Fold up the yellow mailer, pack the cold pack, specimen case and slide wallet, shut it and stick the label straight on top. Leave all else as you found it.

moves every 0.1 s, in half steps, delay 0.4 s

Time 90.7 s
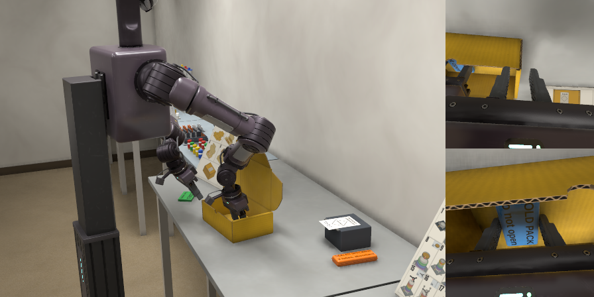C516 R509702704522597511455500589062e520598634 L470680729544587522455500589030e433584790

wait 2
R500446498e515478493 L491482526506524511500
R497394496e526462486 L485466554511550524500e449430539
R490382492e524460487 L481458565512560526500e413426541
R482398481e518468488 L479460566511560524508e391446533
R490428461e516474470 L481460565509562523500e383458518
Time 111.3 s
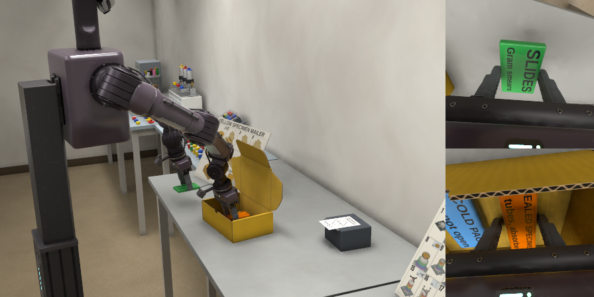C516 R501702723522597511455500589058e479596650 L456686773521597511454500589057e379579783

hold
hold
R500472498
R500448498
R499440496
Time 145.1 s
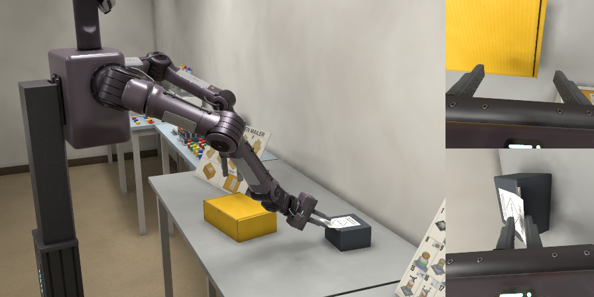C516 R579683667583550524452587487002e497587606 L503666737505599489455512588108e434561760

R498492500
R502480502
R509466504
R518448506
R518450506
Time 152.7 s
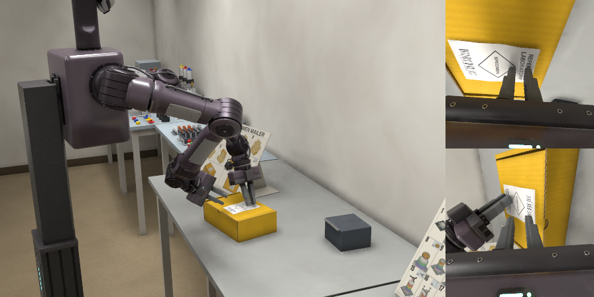C516 R491669699570557542451582471016e499580623 L518683712519594472587497550013e442575744

R510482451 L466488485
R508484461 L470496486
R506490480 L477512488
L486524493
L493524497
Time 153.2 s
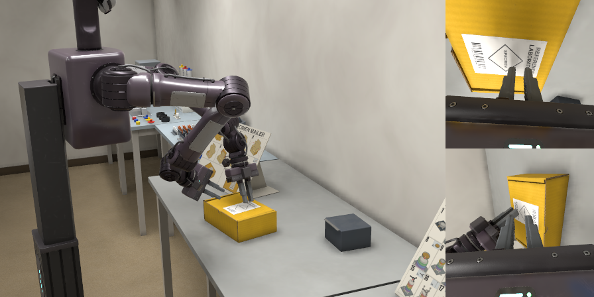C516 R493660680570557542451582471016e502562621 L513679709519594473586497550012e440570750

L495512497
L493490497
L486474493
L465474481
L456488475e491486516
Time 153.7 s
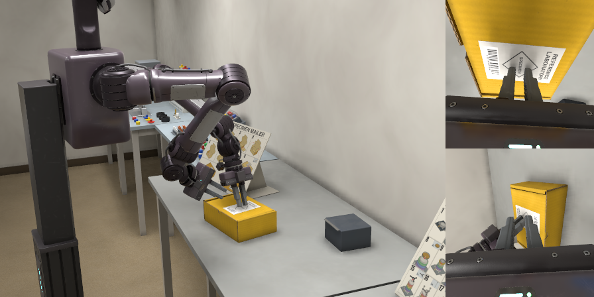C516 R494659678571557542451582471016e502559621 L510683708519594472586497550012e440572750

L468508482
L482522492
L493526495
L498520500
hold
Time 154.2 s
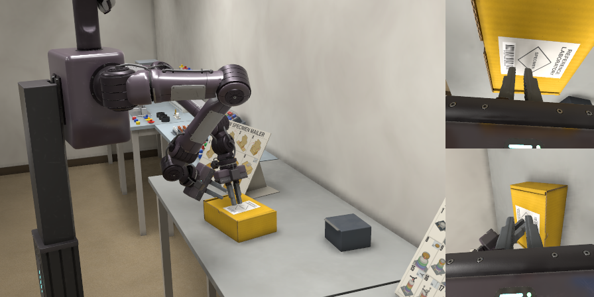C516 R494659678571557542451582471016e502559621 L504679704520594473586497550012e438569754

L496506501
hold
hold
R498460500500500500540 L496468501500500500515
R500428498500500500540 L496428501500500500540
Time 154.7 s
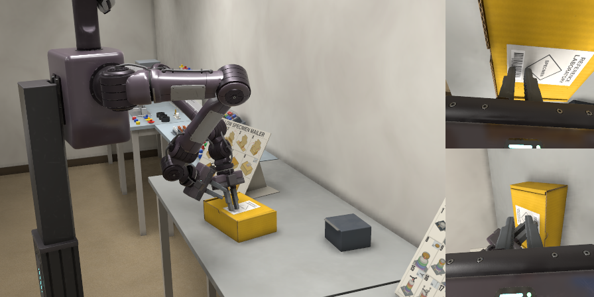C516 R494659678571557542451582471016e502559621 L503684703520594472587497550012e438572753

R499444496500500500540 L500404498500500500540e490444522
R496478499500500500540 L495406497500500500540e495438515
R496496501500500500540 L496406501500500500540e491442516
R498500502500500500540 L498414502500500500540e489454515
R498500502500500498540 L498448502500500500534e493474508
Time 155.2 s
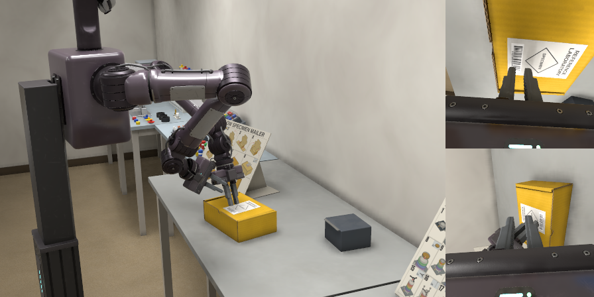C516 R494649678570558541450582471016e503557609 L503671703520594472587497550017e436564757

hold
R498500498500500500500
L498498498
hold
hold
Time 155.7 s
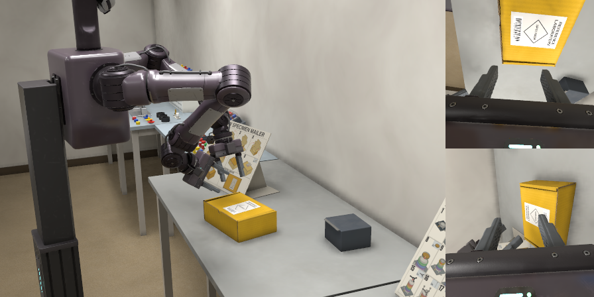C516 R494649678571557541451582471065e503558609 L503654703520594472586496550079e434554760

hold
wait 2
R496500501 L498500500
hold
L498498500
hold
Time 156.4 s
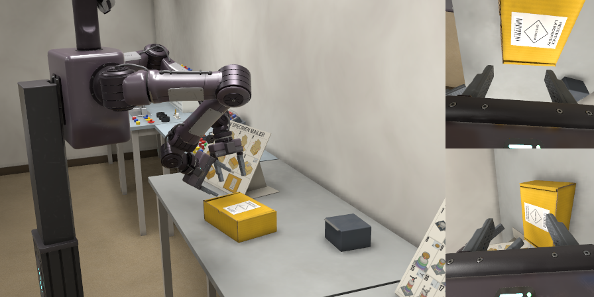C516 R494649678571558541450582471080e503558609 L503654703520594472586496550079e434553760

hold
hold
hold
hold
hold
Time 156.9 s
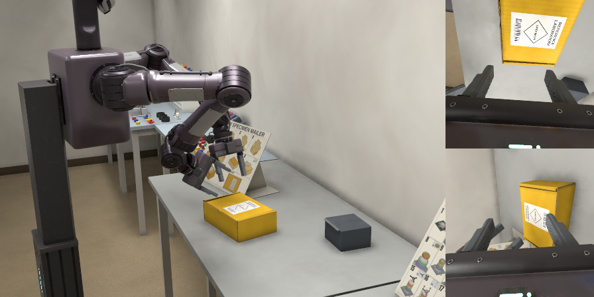C516 R494649678571558541450582471080e503558609 L503654703520594472586496550079e434554760

hold
hold
hold
hold
hold
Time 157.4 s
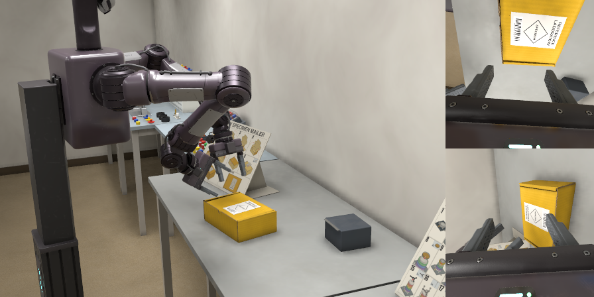C516 R494649678571558541450582471080e503558609 L503654703520594472586496550079e434554760

done
